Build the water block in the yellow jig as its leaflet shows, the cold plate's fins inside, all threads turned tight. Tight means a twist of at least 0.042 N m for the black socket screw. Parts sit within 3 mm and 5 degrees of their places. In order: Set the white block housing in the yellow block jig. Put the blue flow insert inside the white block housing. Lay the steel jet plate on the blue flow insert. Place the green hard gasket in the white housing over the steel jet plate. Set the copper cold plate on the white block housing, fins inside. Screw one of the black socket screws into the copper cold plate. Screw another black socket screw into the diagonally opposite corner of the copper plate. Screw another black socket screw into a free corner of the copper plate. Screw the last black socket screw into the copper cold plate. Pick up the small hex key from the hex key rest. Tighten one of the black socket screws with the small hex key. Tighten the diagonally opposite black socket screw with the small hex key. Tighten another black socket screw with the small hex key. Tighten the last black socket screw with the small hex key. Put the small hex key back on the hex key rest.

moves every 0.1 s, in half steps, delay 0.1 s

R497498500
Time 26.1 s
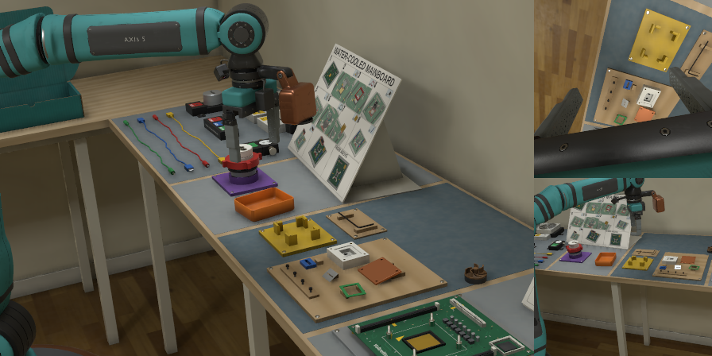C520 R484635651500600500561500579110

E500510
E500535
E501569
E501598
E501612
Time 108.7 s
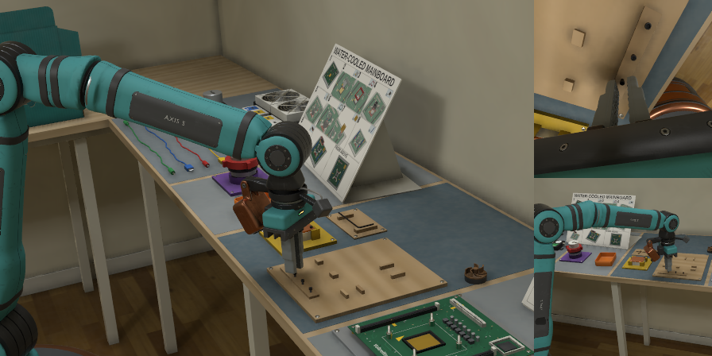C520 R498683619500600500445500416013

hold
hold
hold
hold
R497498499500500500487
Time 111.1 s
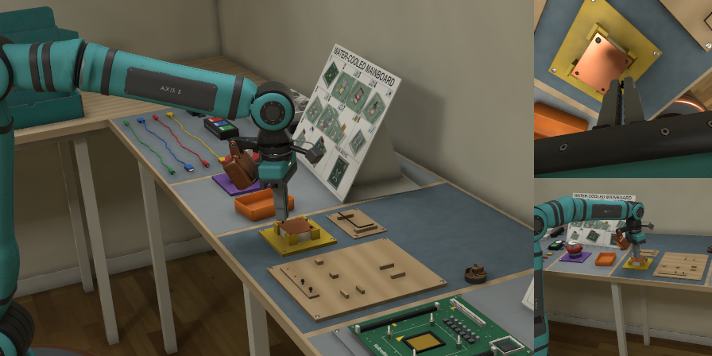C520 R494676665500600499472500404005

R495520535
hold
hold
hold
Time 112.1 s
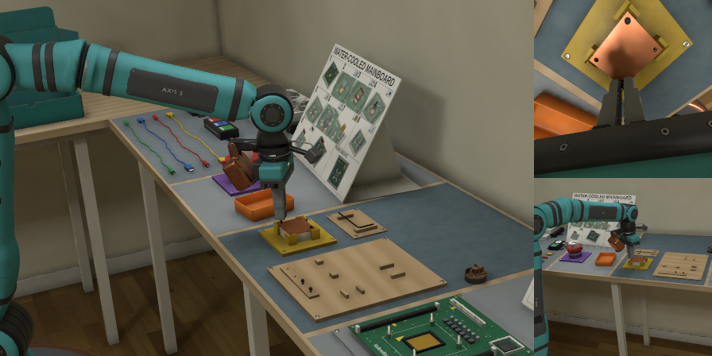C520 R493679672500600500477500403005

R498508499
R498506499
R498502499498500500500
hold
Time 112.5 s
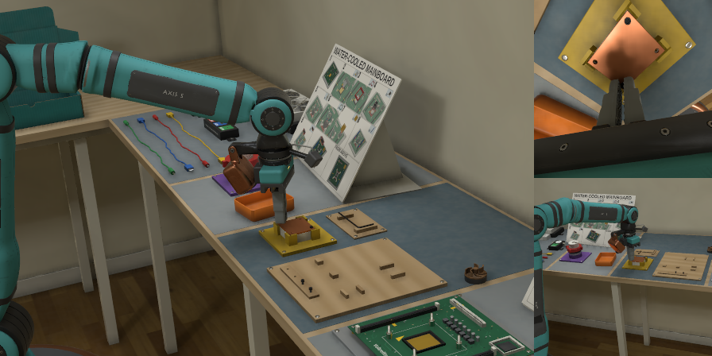C520 R493681671500600500477500403005

hold
hold
R498498500500524500500
R498498500500552500500
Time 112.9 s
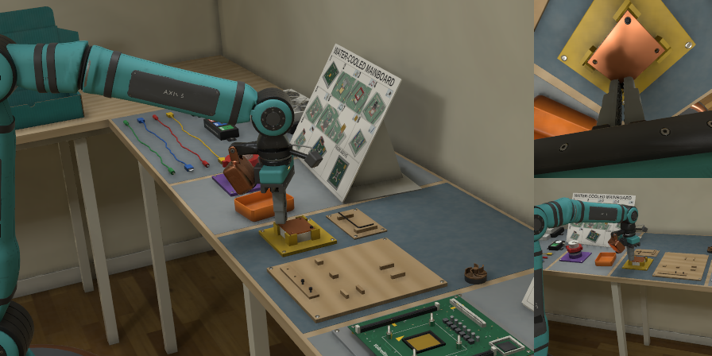C520 R493681672500600500475500403005

R498498500500590500500
R498498501500618500500
R498498501500638500500
R497498500500646500500
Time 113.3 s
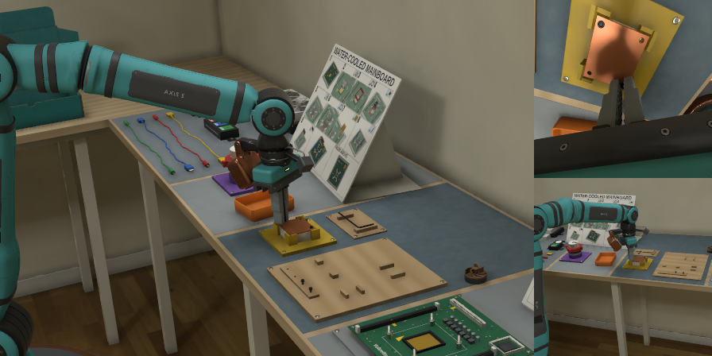C520 R493681672500600500435499424005

R497498500501648499500
R497498501501648498500
R497498501501648498500
R498498500500650498500
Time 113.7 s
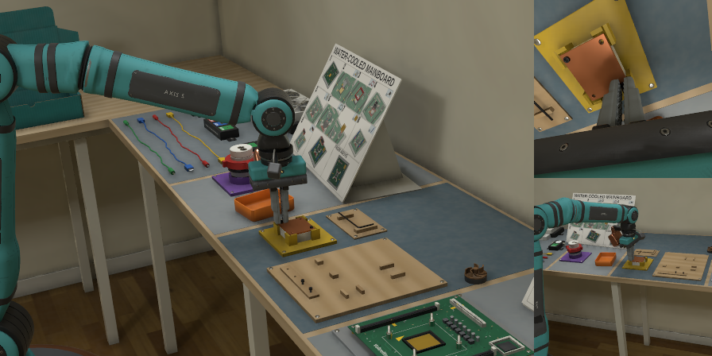C520 R493681672500600500400499493005

R498498500500650498500
R498498500500650498500
R498498501499650498500
R497498500499648498500
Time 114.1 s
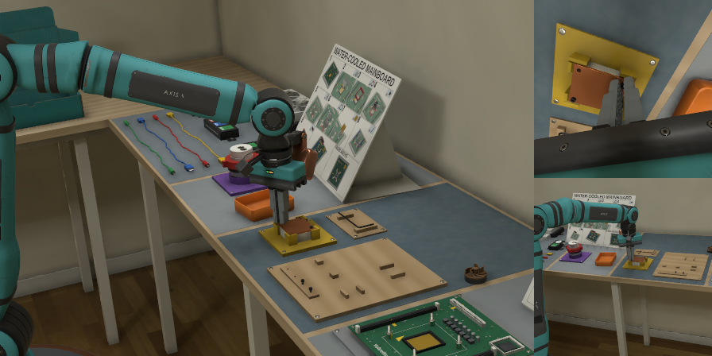C520 R493681672500600500433500574005

R497498500500648500500
R497498501500648500500
R498498499500650500500
R498498500498650500500
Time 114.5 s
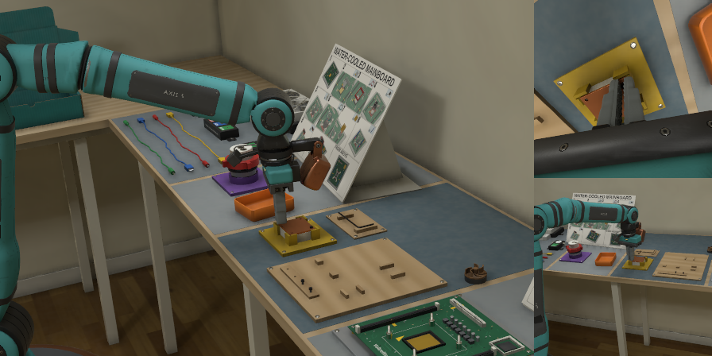C520 R493681672500600500496500600005

R498498500500650500500
R498498501500650500500
R498498501500650500500
R497498500500650500500
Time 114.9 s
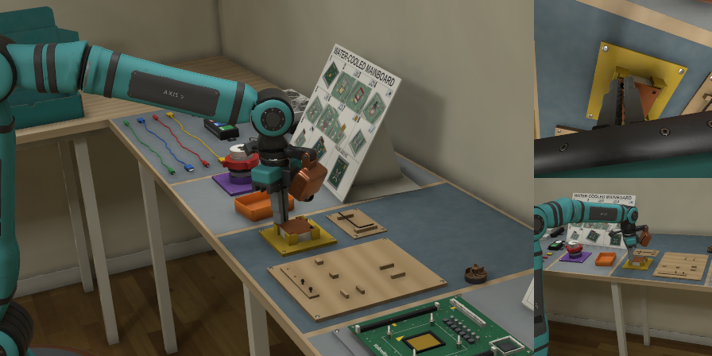C520 R493681672500600500570500572005

R497498500500648500500
R498498499500648500500
R498498499500648500500
R498498500500650500500
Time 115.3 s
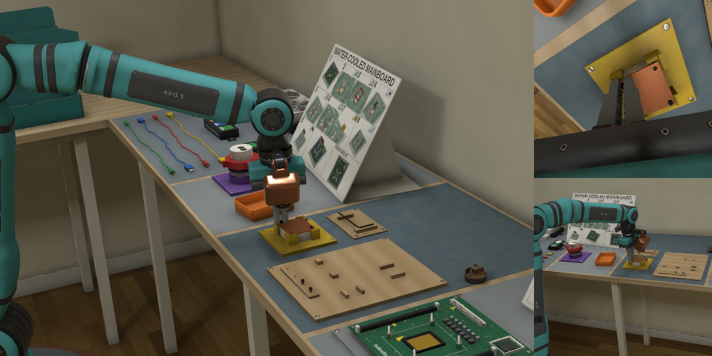C520 R493681672500600500599500490005

R498498500500650500500
R498498501500650500500
R497498499500636500500
R497498500500616500500
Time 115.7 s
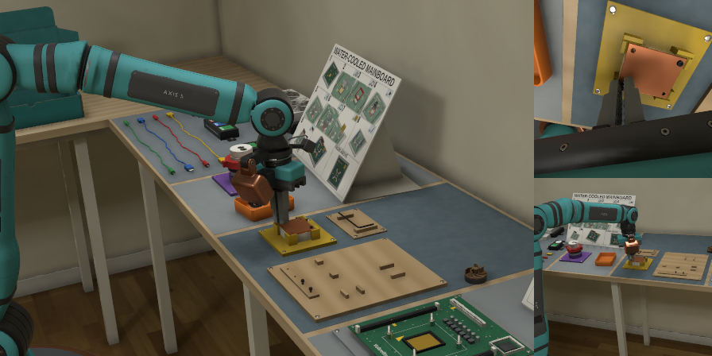C520 R493682672500600500562500421005

R497498500500568500500
R497498501500510500510
R498498499500448500508
R498498499500398500500
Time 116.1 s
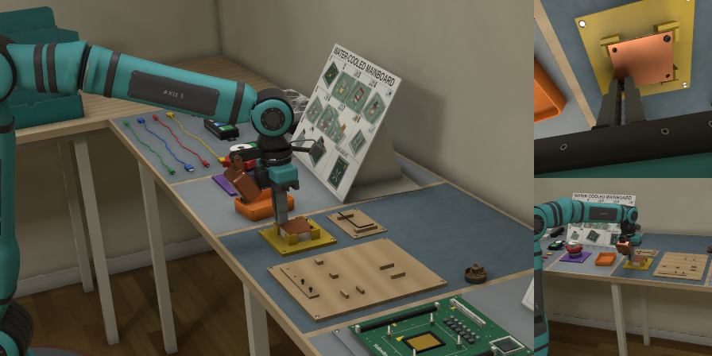C520 R493682672500600500544500410013

R498498499500370500500
R497498501500356500500
R497498500500352500500
R497498499500350500500
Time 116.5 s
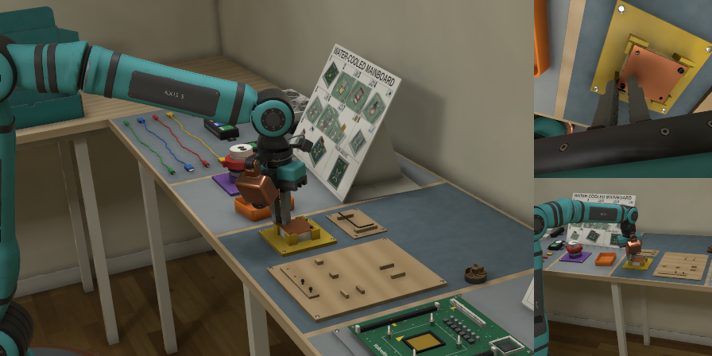C520 R493682672500600500588500453013

R497498499500350500500
R498498500500350500500
R498498500500352500500
R498498500500352500500
